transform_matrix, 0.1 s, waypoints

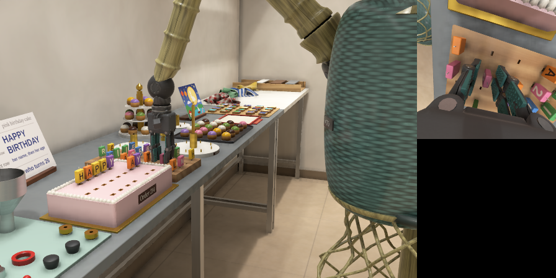R 619 -392 60, 0 0 -100, 90 -44 0, 34. Base. Camera 542 973 447, -5 -97 -23, -100 6 0
matrix: 0.437 0.899 0.003 0.619 0.899 -0.437 -0.002 -0.392 -0.001 0.003 -1.000 0.060; gripper: 0.034
base: 0.000 0.000 0.000

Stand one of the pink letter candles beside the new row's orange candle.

matrix: 0.435 0.900 0.005 0.619 0.900 -0.435 -0.003 -0.392 -0.001 0.006 -1.000 0.058
base: 0.001 0.000 0.000
